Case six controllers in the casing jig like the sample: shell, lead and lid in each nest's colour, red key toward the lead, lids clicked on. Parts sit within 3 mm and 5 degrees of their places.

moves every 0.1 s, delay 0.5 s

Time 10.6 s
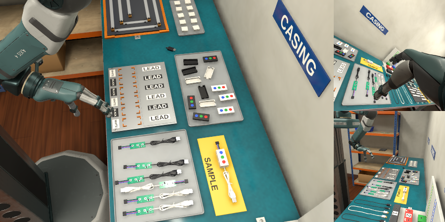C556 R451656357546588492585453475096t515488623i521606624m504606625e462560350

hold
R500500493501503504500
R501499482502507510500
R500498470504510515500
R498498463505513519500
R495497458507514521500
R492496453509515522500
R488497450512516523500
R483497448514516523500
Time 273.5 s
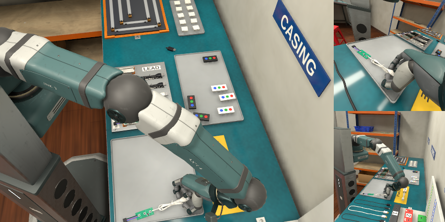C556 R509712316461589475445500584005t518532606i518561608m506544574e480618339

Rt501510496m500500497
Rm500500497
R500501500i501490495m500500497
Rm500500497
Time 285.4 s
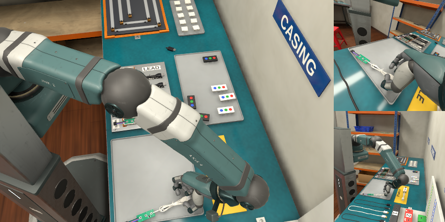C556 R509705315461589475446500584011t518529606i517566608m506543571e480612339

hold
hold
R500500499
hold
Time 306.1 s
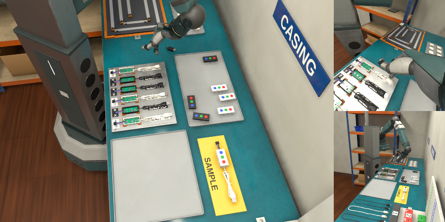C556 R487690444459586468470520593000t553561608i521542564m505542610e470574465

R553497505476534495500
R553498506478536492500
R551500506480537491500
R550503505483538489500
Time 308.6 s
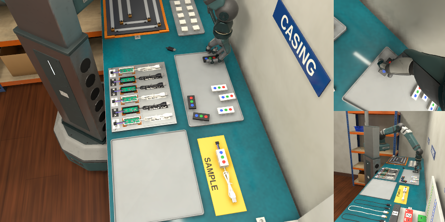C556 R539708453440580493579560509000t554558609i521542563m505546618e484591474

Rt494504500
hold
Rt494504500
Rt495502500m500501501
Rt495501501
Rt495500501
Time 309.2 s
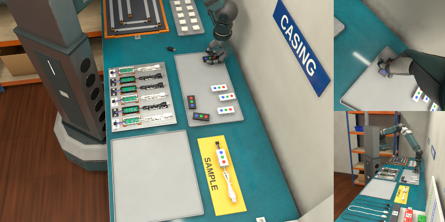C556 R539708453441580493580560509000t553558609i521542563m505544616e484592474

Rt495500501
Rt495500501
hold
hold
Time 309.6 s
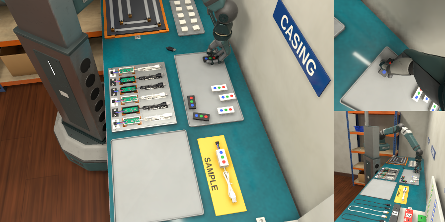C556 R539708453441580493580560509000t546561610i521542563m505544617e484592474

R499501500t496502500
hold
R499500500
R499499500
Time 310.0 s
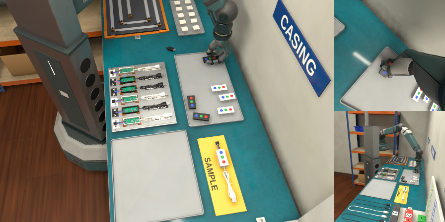C556 R539708453441580493580560509000t544561610i521542563m505544617e484592474

hold
R500498500
R500496500
R500493500
R500490500
R500488500
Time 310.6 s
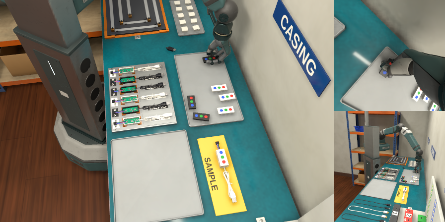C556 R539708453440580493579560509000t543561611i521542563m505545617e484592474

R499492500
hold
hold
hold
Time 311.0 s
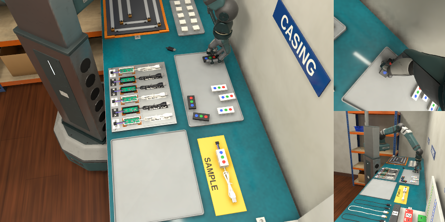C556 R539706453440580493579560509000t543561611i521542563m505545618e483590474

R490491500
R478481500500499500500t496502500
R463476500
R451478500500498500500
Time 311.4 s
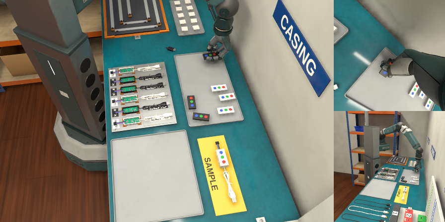C556 R538703453440580493579560509000t543561611i521542563m505545618e483588475

R444486501
R440495501500498501500
R439500501501498501500
R439500500500498501500
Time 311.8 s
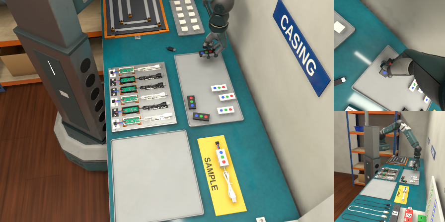C556 R529697453441580492580560510000t543561611i521542563m505546618e477578475

R441500500500498501500
R445500501500498501500
R455501501
R466501500500499501500
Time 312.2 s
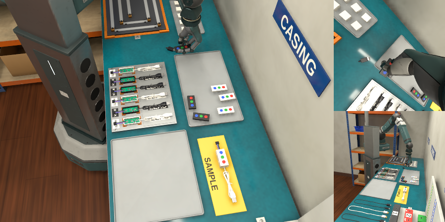C556 R504693453441580490579560512000t543561611i521542563m505546618e465563474

R482500500
hold
hold
hold
